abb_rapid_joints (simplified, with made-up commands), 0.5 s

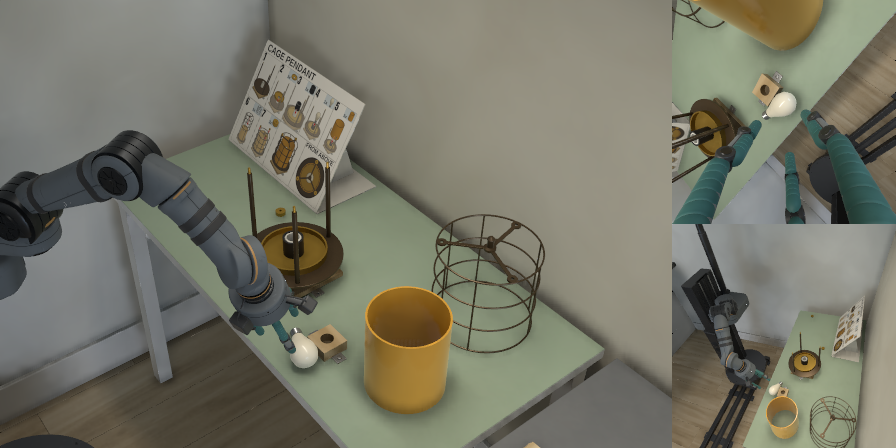R joints 43 15 51 86 18 56 95, 502 -418 137, 35 20 -92, -15 -95 -27, 71. Torso joints 778. Base. Camera -101 -1405 1333, 46 62 -63, 80 -60 -1
MoveAbsJ [43.5,15.1,50.5,85.5,17.8,56.2,95.1], v10, fine, tool0;
g_MoveTo 71.0;
Set_torso [778.3];
Set_base [0.0,0.0,0.0];

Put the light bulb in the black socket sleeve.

MoveAbsJ [42.0,14.6,60.6,78.1,21.9,51.8,98.6], v150, fine, tool0;
Set_base [0.0,0.1,0.0];
